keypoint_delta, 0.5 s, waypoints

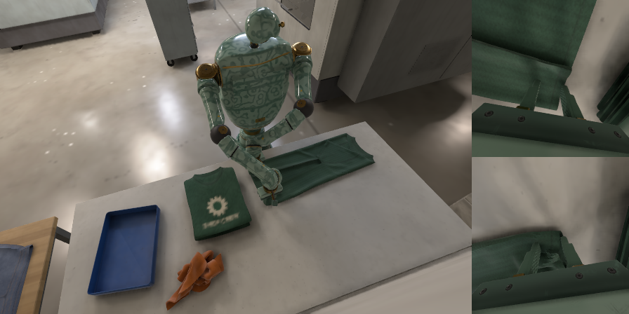R 96 1034 510, 1 100 0, -93 1 -36, 40. L 27 1036 693, -1 100 -1, -93 -1 -36, 39. Base. Camera 1853, -6 79 61, 100 7 0

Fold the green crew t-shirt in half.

R501505500496501499504501502 L501502499505501503497500500
